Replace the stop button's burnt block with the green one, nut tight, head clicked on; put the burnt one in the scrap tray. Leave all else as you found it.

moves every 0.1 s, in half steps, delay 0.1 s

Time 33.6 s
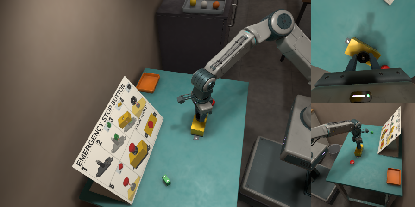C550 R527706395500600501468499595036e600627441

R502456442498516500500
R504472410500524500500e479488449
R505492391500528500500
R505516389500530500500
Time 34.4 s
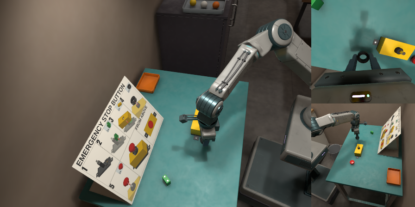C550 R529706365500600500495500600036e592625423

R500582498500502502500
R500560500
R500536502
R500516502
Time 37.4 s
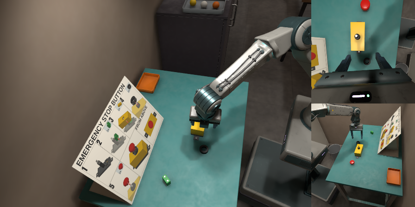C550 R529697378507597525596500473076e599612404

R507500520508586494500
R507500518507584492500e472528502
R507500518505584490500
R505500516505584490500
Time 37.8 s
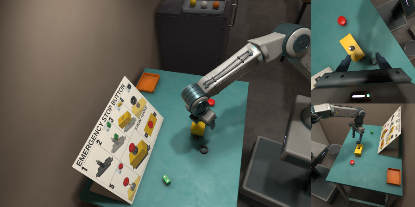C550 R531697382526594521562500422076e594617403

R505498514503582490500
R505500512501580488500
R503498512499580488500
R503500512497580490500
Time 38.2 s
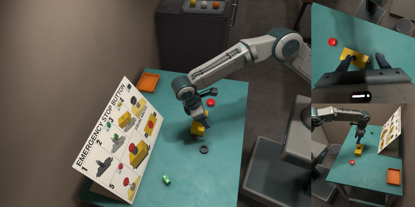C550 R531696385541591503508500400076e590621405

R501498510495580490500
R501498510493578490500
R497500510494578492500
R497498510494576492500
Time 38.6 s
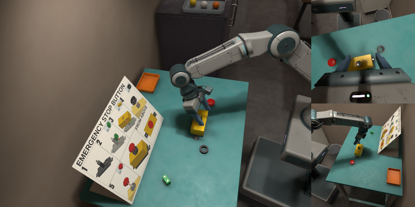C550 R531696387543587477452500412076e591621411

R495498510492576493500
R493498508490576495500
R491498511490576497500
R491500513490574499500e548466525
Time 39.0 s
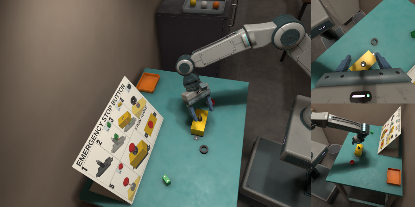C550 R530696389530584455417500445076e598616416

R491504515488574499500
R491508515488572501500
R489520515490568503500
R489536515492558502500
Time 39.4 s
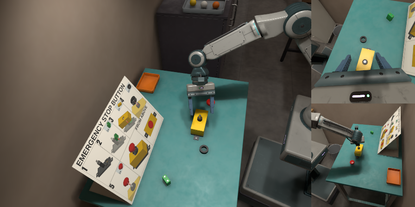C550 R528697392499579439400500502076e607609420

R493548510494536500500
R498548504
R500530498
R500510500
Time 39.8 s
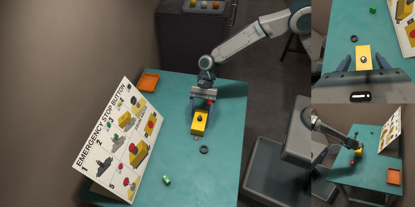C550 R527705394481576438405501530076e610609422

hold
hold
hold
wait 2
R500510500
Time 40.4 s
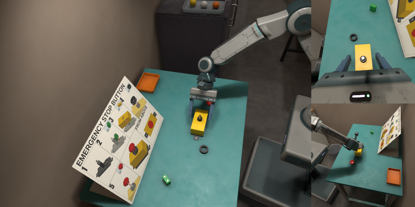C550 R527707394481577439404500530076e609609422

R500522498
R500534498
R500538500
R502534500
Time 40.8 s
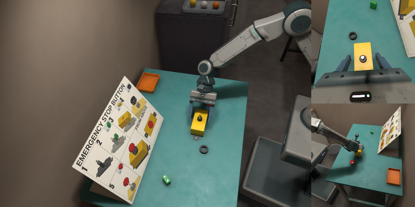C550 R527712394481577438404500529076e607611423

R500526500
R500512500
R500504500
hold
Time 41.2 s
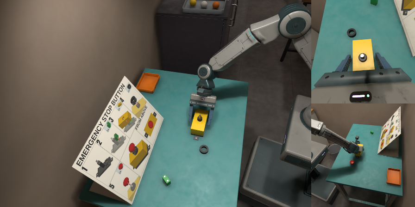C550 R527716394481577438404500529076e605613425

R500500500500500500460
R500500500500500500460
R500500500500500500460
R500500500500500500490
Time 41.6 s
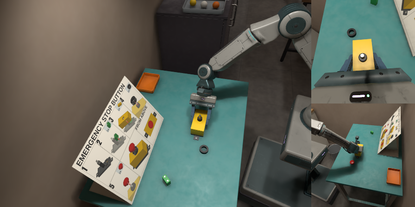C550 R527716394481577438404500529058e605613425

R500488500500500500490
R500466500500500500490
R502440500
R502422500
R502422500
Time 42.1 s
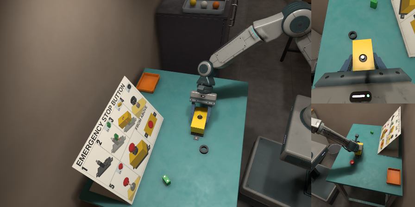C550 R527710394481577439404500530058e608610423

R500432500500500500500
R500452500
hold
hold
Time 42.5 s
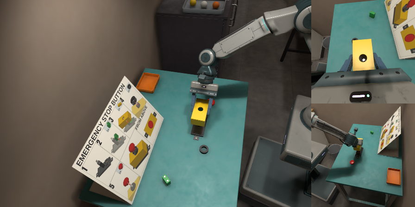C550 R527696394481577439404500530058e613605419

R500500500
hold
R512500497
R531500490
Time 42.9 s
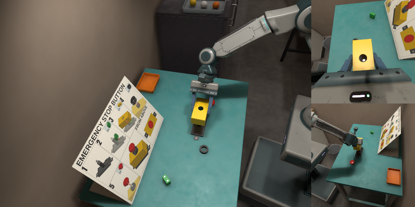C550 R527696394481577439404500530058e614605419

R563502480
R592504472
R594526472
R575558477
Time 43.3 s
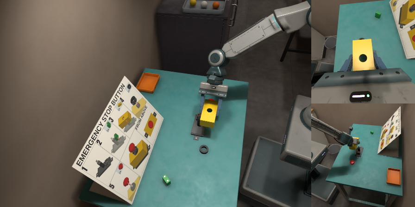C550 R536696391481577439405500530058e622600416

R543586487
R518596497
R504580500
R500556500
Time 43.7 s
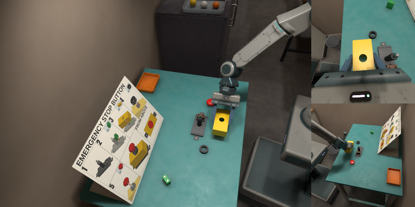C550 R549711387481577439405500530058e621601419

R500530500
hold
R500504500
hold
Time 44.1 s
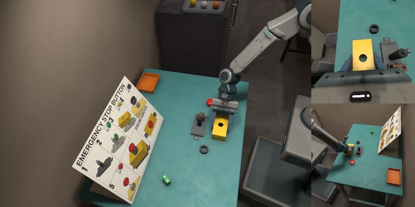C550 R549719387481577439405500530058e616604422

hold
R500504500500500500518
hold
hold
hold
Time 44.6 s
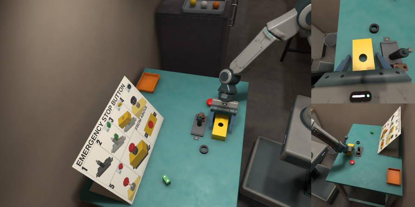C550 R549719387481577439405500530076e616604422

hold
hold
R500478500
R500452500
R502422500
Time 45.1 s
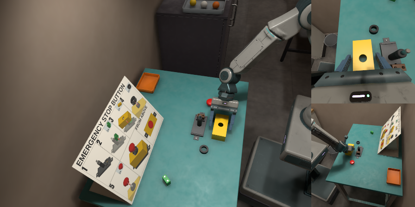C550 R549716387481577439405500530076e617604421

R498408502
R479414515
R454434533500500500474
R431464550
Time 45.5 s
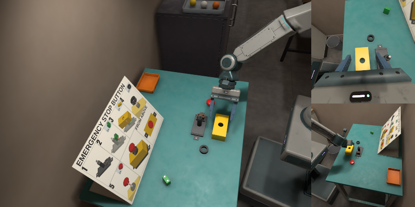C550 R547699389481577439405500530076e626598415

R421490557
R427522553
R442546542
R467568524
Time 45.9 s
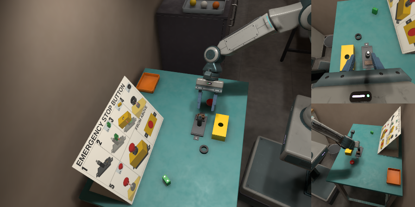C550 R533698398481577439404500530050e617603420

R489578509
R500568500
R502550498e483520521
R500526500
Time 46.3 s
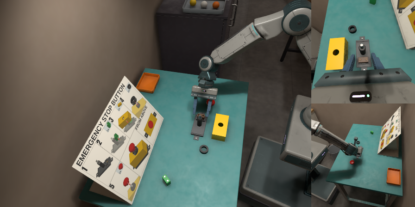C550 R529713401481577438404500530050e608611426

hold
hold
R500498500500500500460
R500500500500500500460
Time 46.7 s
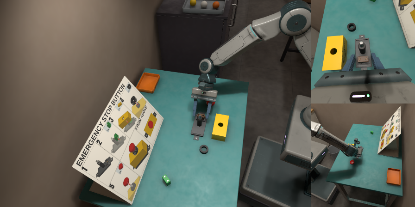C550 R529715401481577439405500530047e607612428

R500500500500500500467
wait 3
R500486500
R500466500
R500434500
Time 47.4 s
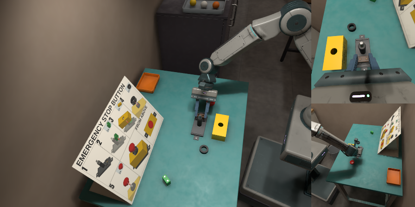C550 R529715401481576438405500530033e607612427

R502414500
R502414500
R502432498
R500462500
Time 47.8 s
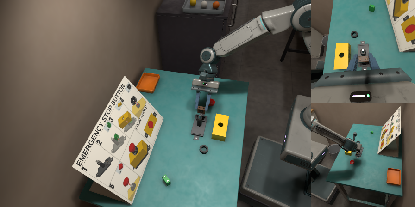C550 R529701401481577439405500530033e614606423

hold
hold
hold
R473496524498514500500
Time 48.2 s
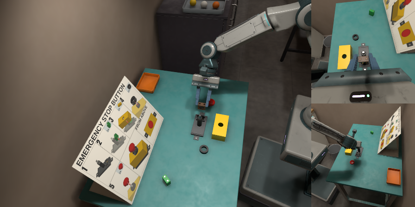C550 R529694401481576438405500530033e615604422

R447494551498530502500
R423494577496544502500
R411492590494550504500
R404490596494554506500
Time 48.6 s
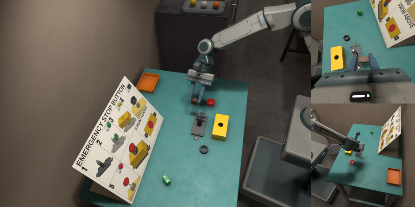C550 R520694410470575442411500546033e613607424

R404490598494556506500
R406490598496556506500
R406490598496556506500
R404490600496556506500
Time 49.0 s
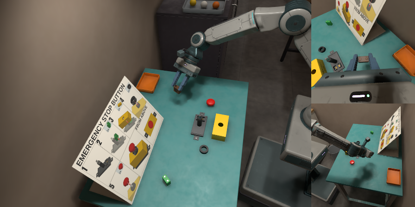C550 R500692430448572455435500576033e607613428

R406490600496556506500
R406490602498554508500
R408490602500554508500
R410496600500554508500
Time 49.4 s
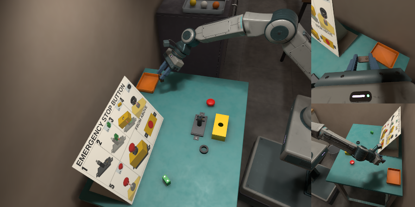C550 R483691449433570474465501594033e597622429

R417508591500552508500
R438538568500538506500
R462566540500524504500
R483572519
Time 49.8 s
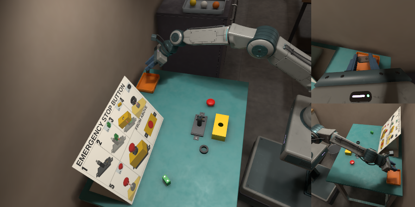C550 R465693469426567501502500600033e585637428

R494560504
R500534500
hold
hold
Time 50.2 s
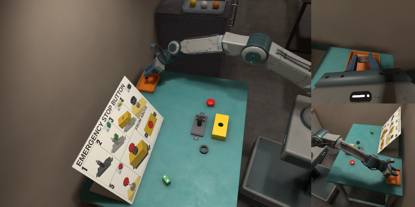C550 R463706472425566505507500600033e582643430

hold
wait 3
R500518500
R500536500
R500552500
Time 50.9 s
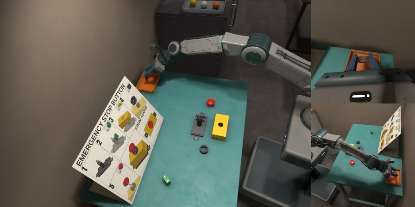C550 R463706472425566505507500600033e582644430

R500554500
R500544500
R500528502
R502514502
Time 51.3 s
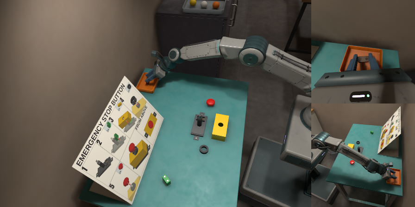C550 R463717472425566505507500600033e581648432

R502510500500500500500
hold
hold
R500508500498500498517
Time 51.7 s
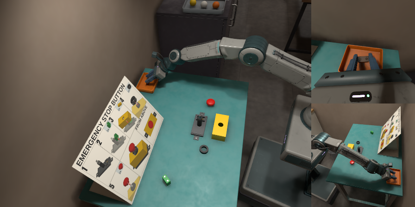C550 R463717472424565506507499600033e581648432

hold
R500508500
hold
hold
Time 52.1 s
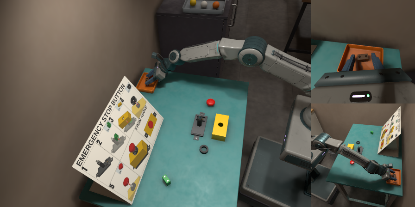C550 R463719472425566505507500600050e581649432

hold
R500478500
R504454498
R515428483502498500500
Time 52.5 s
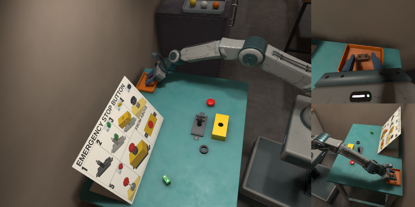C550 R463718472425566505507500600050e581648432

R534424466500494498500
R556446440500490498500
R575482419500486496500
R582502403500482494500
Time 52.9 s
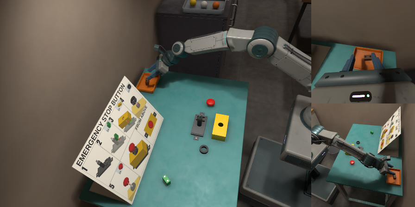C550 R469704465425566503503500600050e588633428

R580502397500482496500
R572502393500482496500
R561504388500480494500
R547504381500480494500
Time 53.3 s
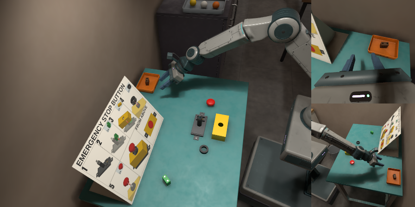C550 R485704444427568494491500600050e601617427

R536504376500482496500
R522504372502482496500
R510504371502482496500
R498504370500482496500
